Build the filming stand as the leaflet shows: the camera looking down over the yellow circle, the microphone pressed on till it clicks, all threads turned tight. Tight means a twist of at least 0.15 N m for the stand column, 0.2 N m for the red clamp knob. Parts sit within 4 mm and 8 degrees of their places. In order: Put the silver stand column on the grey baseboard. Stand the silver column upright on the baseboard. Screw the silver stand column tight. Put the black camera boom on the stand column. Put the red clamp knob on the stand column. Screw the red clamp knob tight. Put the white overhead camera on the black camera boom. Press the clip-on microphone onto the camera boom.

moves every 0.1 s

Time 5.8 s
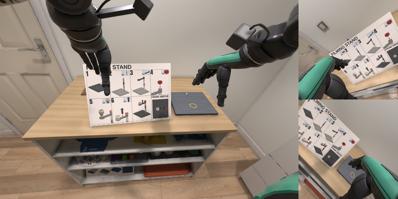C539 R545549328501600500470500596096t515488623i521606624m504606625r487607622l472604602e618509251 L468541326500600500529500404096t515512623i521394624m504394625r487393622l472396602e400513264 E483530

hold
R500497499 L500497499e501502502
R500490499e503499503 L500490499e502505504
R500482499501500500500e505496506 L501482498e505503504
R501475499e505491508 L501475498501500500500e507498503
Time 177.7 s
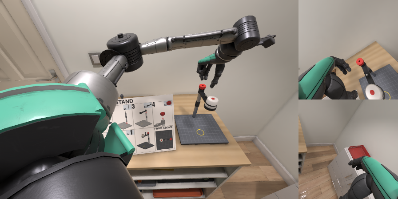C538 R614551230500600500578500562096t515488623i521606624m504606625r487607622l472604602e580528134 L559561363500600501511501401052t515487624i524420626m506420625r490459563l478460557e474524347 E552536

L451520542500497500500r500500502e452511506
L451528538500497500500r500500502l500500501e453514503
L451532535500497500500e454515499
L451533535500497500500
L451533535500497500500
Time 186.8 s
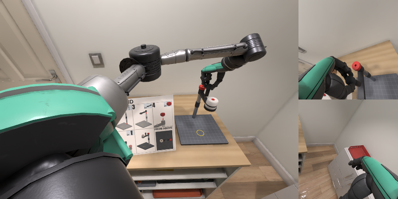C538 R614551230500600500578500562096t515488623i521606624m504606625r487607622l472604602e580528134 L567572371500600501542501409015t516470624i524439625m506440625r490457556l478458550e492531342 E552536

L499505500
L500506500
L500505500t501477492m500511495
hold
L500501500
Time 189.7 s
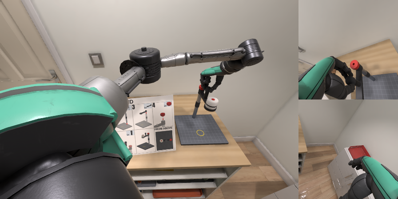C538 R614551230500600500578500562096t515488623i521606624m504606625r487607622l472604602e580528134 L567576371500600501542501409016t515470624i523439626m506439626r490457556l478458550e492533342 E552536

L499493499t500501500i500499500m501498500
L499485499t500502499i500499499m501498499
L498478500t500502500i500498500m501498500e500487500
L494470504t500505500i500495500m500493500r500501501l500501501e496476499
L487467510t500509500i500490500m500489500r500500503l500501503e489472500
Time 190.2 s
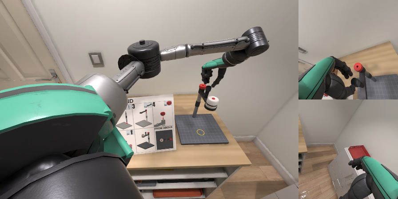C538 R614551230500600500578500562096t515488623i521606624m504606625r487607622l472604602e580529134 L566567371500600501542501409024t515474624i524435626m508435626r490457556l478458551e491527342 E552536

L477469518t500513500i500486500m499486499r500501505l501503504e479473503
Re501502501 L467483523i500488500m499489499r500504505l501502505
L463489527r500502505l501501503
L464489528r500499503
L467492525r500499503l501500502
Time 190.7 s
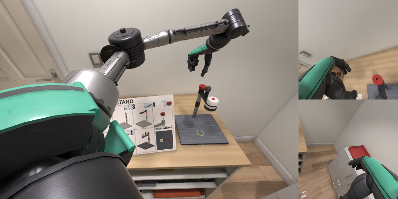C538 R614551230500600500578500562096t515488623i521606624m504606625r487607622l472604602e580529134 L551557383500600501542501409052t515487624i524420626m506420625r490459563l479461556e478520345 E552536

L472493521
L479495516l500500502
L485496511r500501501l500500502
L492498506
hold
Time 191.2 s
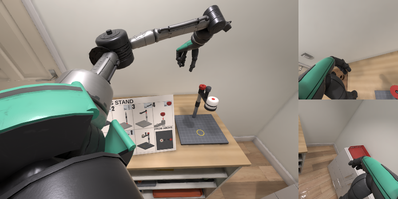C538 R614551230500600500578500562096t515488623i521606624m504606625r487607622l472604602e580529134 L541554390500600501542501409052t515487624i524420626m506420625r490460566l479461559e469521346 E552536

hold
hold
hold
hold
hold
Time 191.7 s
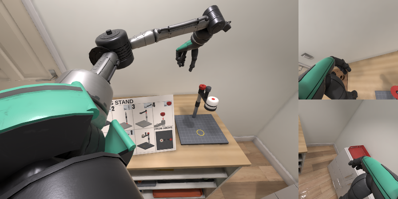C538 R614551230500600500578500562096t515488623i521606624m504606625r487607622l472604602e580529134 L541554390500600501542501409052t515487624i524420626m506420625r490460566l479461559e469521347 E552536

hold
hold
hold
hold
hold
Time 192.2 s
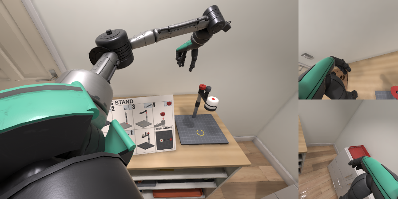C538 R614551230500600500578500562096t515488623i521606624m504606625r487607622l472604602e580529134 L541554390500600501542501409052t515487624i524420626m506420625r490460566l479461559e469521346 E552536

done
